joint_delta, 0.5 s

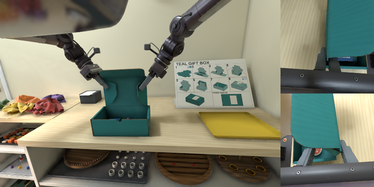R joints 92 44 -115 91 -35 26 53, 523 -84 181, 0 64 -77, 100 2 1, 53. L joints 66 45 -75 85 -61 15 37, 535 94 181, 1 -64 -77, -100 -1 -1, 5. Torso joints 884. Base. Camera -59 -157 304, 95 14 -26, 13 -99 -5

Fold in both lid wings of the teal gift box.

R497481503466498515494467 L500500500501501499500495
